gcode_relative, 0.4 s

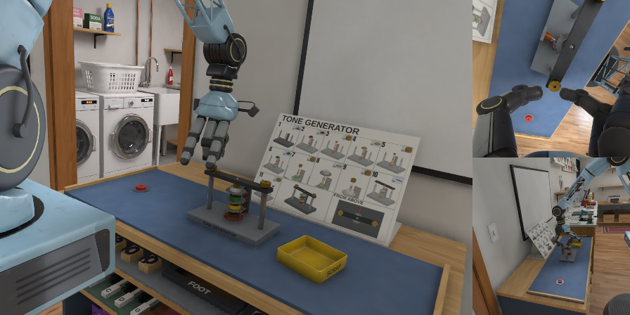R 631 52 162, -10 -3 -99, -95 -30 10, 29, tips 0 -27 158, 30 125 157, 0 25 160, -30 125 157. Camera -99 -438 411, 84 48 -26, 52 -85 9

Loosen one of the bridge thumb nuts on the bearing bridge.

G91 G1 X1.1 Y0.3 Z-10.4 A0.0 B0.0 C0.0 S28.8
